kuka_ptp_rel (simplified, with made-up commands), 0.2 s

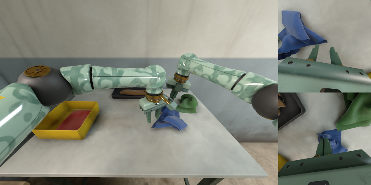R joints 113 26 -90 58 137 -110 -97, 669 -190 926, 1 16 -99, -25 -95 -16, 2. L joints 121 0 -101 76 136 -96 128, 535 -66 910, 3 -6 -100, -44 90 -6, 36. Torso joints 189. Base. Head 0 32. Camera 226 0 1243, 85 0 -52, 0 -100 0

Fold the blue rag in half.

R: PTP_REL {A1 0.03, A2 0.09, A3 0.00, A4 0.16, A5 0.00, A6 0.02, A7 0.06}
R: GRIP(2.2)
L: PTP_REL {A1 -1.42, A2 0.22, A3 -1.31, A4 1.29, A5 -2.99, A6 2.68, A7 1.90}
L: GRIP(33.0)
